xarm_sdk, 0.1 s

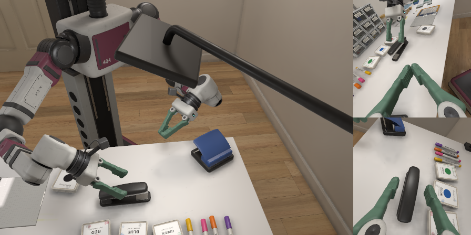R 487 -350 838, 54 49 -69, 70 -71 5, 60. L 469 -137 863, -16 -85 -50, -97 23 -8, 0. Camera 900 -634 1477, -47 61 -64, 79 61 1
right.set_servo_cartesian([487.1, -349.8, 837.6, 176.2, -46.4, 47.2])
right.set_gripper_position(510)
left.set_servo_cartesian([469.2, -136.8, 862.9, -170.5, -59.6, -111.8])
left.set_gripper_position(0)

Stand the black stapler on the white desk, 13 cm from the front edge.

right.set_servo_cartesian([490.2, -347.2, 819.5, 176.4, -46.9, 47.1])
left.set_servo_cartesian([469.5, -136.8, 862.8, -170.5, -59.6, -111.8])
